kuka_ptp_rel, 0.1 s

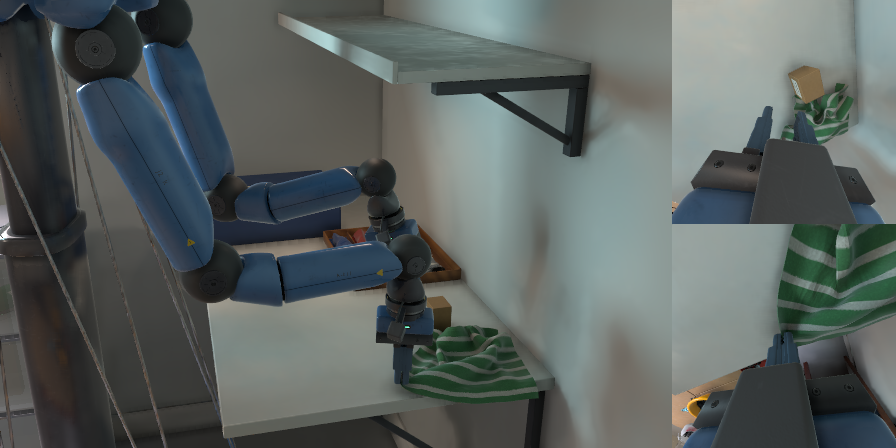R joints -12 14 81 0 -96 -72, 507 -127 31, -3 0 -100, 99 -11 -3, 3. L joints -19 11 97 -4 -94 86, 538 76 114, 27 -1 -96, 89 -38 25, 33. Torso joints 746. Base. Camera 362 -1179 709, 3 94 -35, 100 -4 -1

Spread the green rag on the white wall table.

R: PTP_REL {A1 -0.03, A2 -1.54, A3 2.28, A4 0.00, A5 -1.27, A6 1.15}
R: GRIP(0.0)
L: PTP_REL {A1 -0.20, A2 0.31, A3 -0.32, A4 -0.02, A5 -0.41, A6 -0.29}
